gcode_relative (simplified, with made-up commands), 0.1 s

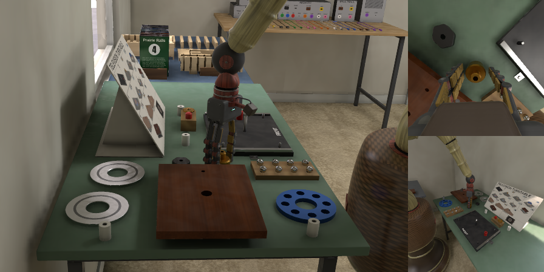R 545 54 30, 1 0 -100, -39 -92 0, 66. Base. Camera 302 1187 577, 23 -89 -38, -96 -27 4

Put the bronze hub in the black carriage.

G91 G1 X0.0 Y0.0 Z0.0 A0.0 B0.0 C0.0 S40.2
